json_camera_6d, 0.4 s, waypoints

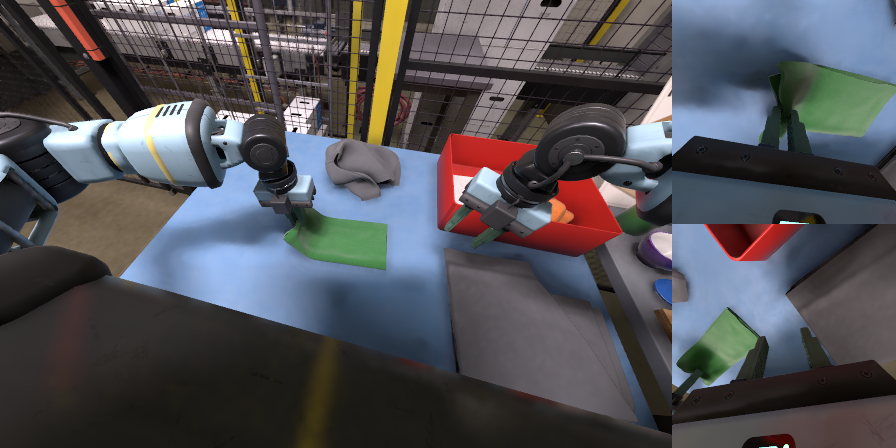R 248 17 434, -17 54 82, 80 56 -21, 46. L -89 -9 533, 13 59 79, 98 4 -19, 11. Base. Head 14 54. Camera 501, 0 -58 -81
{"right": {"position": [0.248, 0.017, 0.434], "rotation": [0.577, -0.624, 0.528, 0.799, 0.564, -0.206], "gripper": 0.046}, "left": {"position": [-0.089, -0.009, 0.533], "rotation": [0.140, -0.805, 0.577, 0.981, 0.035, -0.188], "gripper": 0.011}, "base": [0.000, 0.000, 0.000], "head": [0.251, 0.951]}

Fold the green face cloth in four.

{"right": {"position": [0.248, 0.017, 0.434], "rotation": [0.577, -0.624, 0.528, 0.799, 0.564, -0.206], "gripper": 0.046}, "left": {"position": [-0.067, -0.015, 0.516], "rotation": [0.140, -0.805, 0.576, 0.986, 0.061, -0.154], "gripper": 0.006}, "base": [0.000, 0.000, 0.000], "head": [0.251, 0.951]}
